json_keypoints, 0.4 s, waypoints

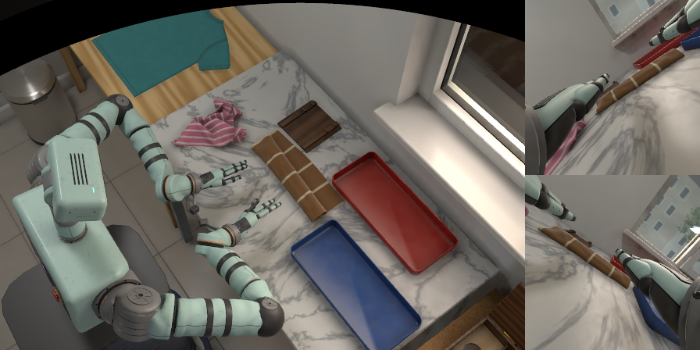R 494 -73 39, 46 19 -87, 89 -9 45, 25, tips 47 87 62, 22 121 81, 4 129 85. L 494 69 38, 45 -19 -87, -89 -9 -44, 24, tips 47 -87 62, 23 -120 81, 3 -126 89. Base. Camera 102 -799 1694, 26 44 -86, 82 -57 -4
{"right": {"points": [439.3, -96.0, 142.9, 474.0, -71.5, 28.5, 514.0, -75.5, 48.6], "thumb": [46.6, 87.2, 62.5], "index": [22.2, 120.5, 81.2], "middle": [3.9, 128.9, 85.2]}, "left": {"points": [440.0, 91.3, 142.9, 475.0, 66.6, 28.7, 514.0, 70.6, 48.1], "thumb": [46.6, -87.0, 62.1], "index": [22.6, -120.5, 81.4], "middle": [3.4, -126.2, 89.1]}, "base": [0.0, 0.0, 0.000]}

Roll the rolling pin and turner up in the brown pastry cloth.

{"right": {"points": [448.1, -95.8, 146.0, 479.0, -72.2, 30.3, 519.4, -75.8, 49.0], "thumb": [46.4, 87.2, 62.5], "index": [22.5, 120.0, 82.0], "middle": [3.9, 128.3, 85.6]}, "left": {"points": [449.9, 91.7, 145.7, 480.5, 67.6, 30.0, 521.0, 71.4, 48.5], "thumb": [46.6, -87.0, 62.0], "index": [22.5, -120.4, 80.7], "middle": [3.4, -129.3, 86.0]}, "base": [-0.2, 0.0, 0.000]}
